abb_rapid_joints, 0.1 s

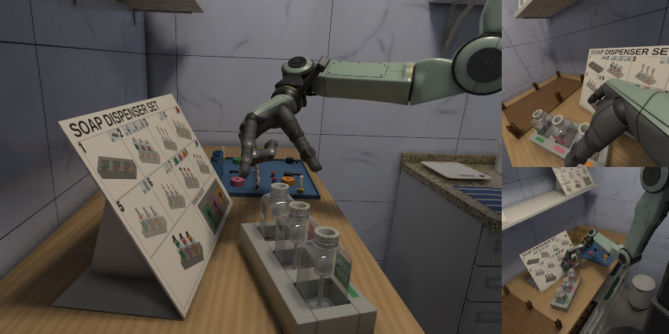R joints 3 7 83 57 -91 -31, 473 194 170, -50 52 -69, 72 70 1, 82, tips 19 -12 148, 20 124 149, 8 53 89, -13 49 80. Torso joints 834. Base. Camera 295 766 341, 36 -89 -28, -92 -39 4
MoveAbsJ [2.8,7.1,83.1,56.8,-90.5,-30.8], vmax, fine, tool0;
g_MoveTo 81.6;
Set_thumb [19.0,-12.3,147.7];
Set_index [19.5,124.1,148.7];
Set_middle [8.3,52.7,89.2];
Set_ring [-13.2,48.7,79.8];
Set_torso [834.2];
Set_base [0.0,0.0,0.0];

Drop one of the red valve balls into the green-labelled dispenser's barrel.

MoveAbsJ [4.3,6.7,85.0,53.8,-90.4,-29.5], vmax, fine, tool0;
g_MoveTo 67.9;
Set_thumb [19.5,-1.7,148.8];
Set_index [19.5,113.9,149.9];
Set_middle [8.3,52.7,89.4];
Set_ring [-13.1,48.5,79.0];
Set_base [0.1,0.0,0.0];
